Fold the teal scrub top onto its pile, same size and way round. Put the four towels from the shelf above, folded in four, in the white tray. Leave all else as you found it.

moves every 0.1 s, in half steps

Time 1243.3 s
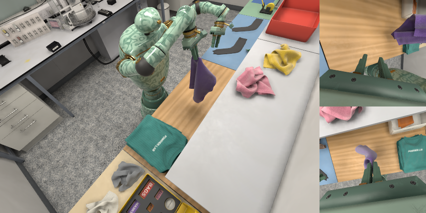C556 R530647422525595481440500420005e465627393 L575689497482585451423457453032e556661588

hold
hold
hold
hold
hold
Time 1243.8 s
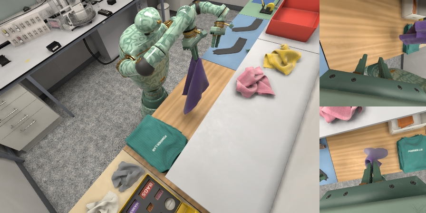C556 R530647422525595481440500420005e465627393 L575689497482585451423457453032e556661588

hold
hold
hold
hold
hold
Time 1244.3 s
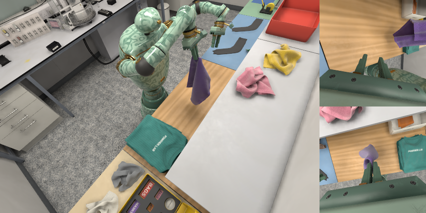C556 R530647422525595481440500420005e465627393 L575689497482585451423457453032e556661588

hold
hold
hold
hold
hold
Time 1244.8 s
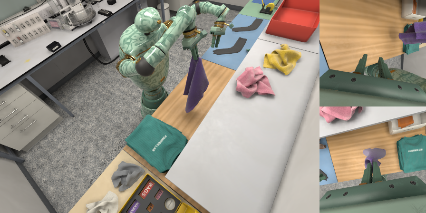C556 R530647422525595481440500420005e465627393 L575689497482585451423457453032e556661588

hold
hold
hold
hold
hold
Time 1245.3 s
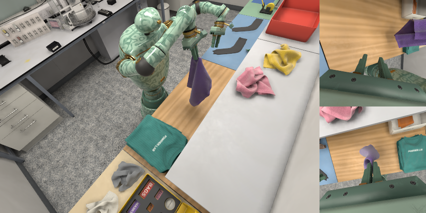C556 R530647422525595481440500420005e465627393 L575689497482585451423457453032e556661588

hold
hold
hold
hold
hold
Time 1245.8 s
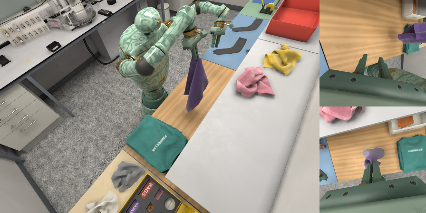C556 R530647422525595481440500420005e465627393 L575689497482585451423457453032e556661588

hold
hold
hold
hold
hold
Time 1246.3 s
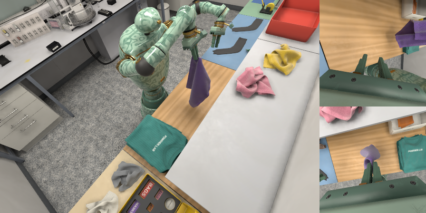C556 R530647422525595481440500420005e465627393 L575689497482585451423457453032e556661588

hold
hold
hold
hold
hold
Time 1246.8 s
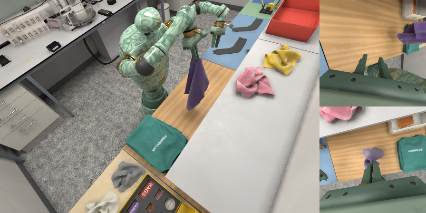C556 R530647422525595481440500420005e465627393 L575689497482585451423457453032e556661588

hold
hold
hold
hold
hold
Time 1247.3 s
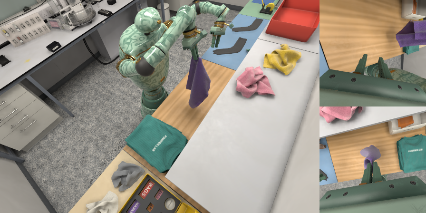C556 R530647422525595481440500420005e465627393 L575689497482585451423457453032e556661588

hold
hold
hold
hold
hold
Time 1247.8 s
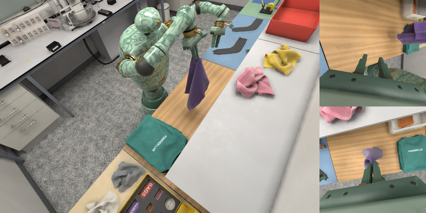C556 R530647422525595481440500420005e465627393 L575689497482585451423457453032e556661588

hold
hold
hold
hold
hold
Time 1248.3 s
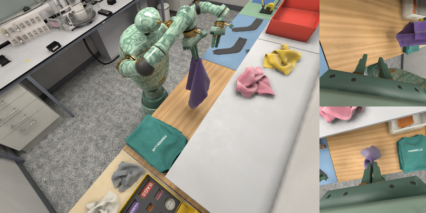C556 R530647422525595481440500420005e465627393 L575689497482585451423457453032e556661588

hold
hold
hold
hold
hold
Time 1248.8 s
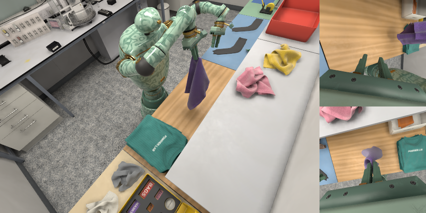C556 R530647422525595481440500420005e465627393 L575689497482585451423457453032e556661588

hold
hold
hold
hold
hold
